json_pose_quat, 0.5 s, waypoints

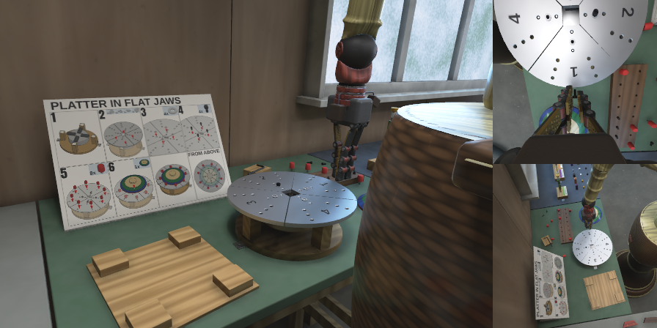R 479 -137 938, 0 0 -100, 99 12 0, 9. Camera -98 412 1202, 85 -43 -32, -44 -90 3
{"arm": {"position": [0.479, -0.137, 0.938], "rotation": [0.002, -0.664, -0.748, 0.000], "gripper": 0.009}}

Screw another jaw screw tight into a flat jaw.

{"arm": {"position": [0.478, -0.132, 0.934], "rotation": [0.002, -0.663, -0.749, 0.003]}}
